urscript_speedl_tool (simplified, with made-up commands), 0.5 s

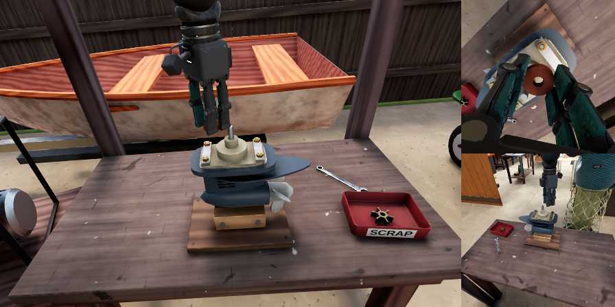R -55 229 461, 0 100 0, -58 0 82, 32. Base. Camera 553, -4 56 83, 100 7 0

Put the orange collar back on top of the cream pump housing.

speedl(in_tool([-0.064, -0.016, -0.002, 0.00, -0.01, 0.06]), a=5)
rq_move(255)
set_base([0.000, 0.000, 0.000])
